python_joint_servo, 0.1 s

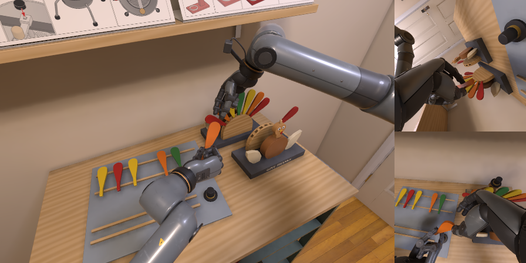R joints 65 55 -44 98 83 -82 76, 627 -101 263, -31 52 -80, 88 -15 -44, 37, tips 17 20 123, 26 73 125, 6 74 124, -13 41 66. L joints 22 40 -45 122 30 -22 -74, 571 -29 177, 94 -32 -15, 33 94 8, 0, tips 17 -35 123, 25 -59 125, 6 -45 63, -14 -43 56. Torso joints 712. Camera 195 109 592, 73 -22 -64, -33 -94 -5
right.servo_j([1.135, 0.967, -0.771, 1.708, 1.443, -1.432, 1.327])
right.gripper.move(0.037)
right.move_thumb(0.017, 0.020, 0.123)
right.move_index(0.026, 0.073, 0.125)
right.move_middle(0.006, 0.074, 0.124)
right.move_ring(-0.013, 0.041, 0.066)
left.servo_j([0.376, 0.699, -0.792, 2.128, 0.521, -0.390, -1.296])
left.gripper.move(0.000)
left.move_thumb(0.017, -0.035, 0.123)
left.move_index(0.025, -0.059, 0.125)
left.move_middle(0.006, -0.045, 0.063)
left.move_ring(-0.014, -0.043, 0.056)
torso.move(0.712)

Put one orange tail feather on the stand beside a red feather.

right.servo_j([1.150, 0.947, -0.781, 1.701, 1.443, -1.441, 1.349])
right.move_middle(0.006, 0.073, 0.124)
right.move_ring(-0.013, 0.041, 0.067)
left.servo_j([0.384, 0.709, -0.797, 2.128, 0.527, -0.385, -1.302])
left.gripper.move(0.001)
left.move_thumb(0.021, -0.051, 0.118)
left.move_index(0.024, -0.042, 0.118)
left.move_ring(-0.013, -0.043, 0.056)
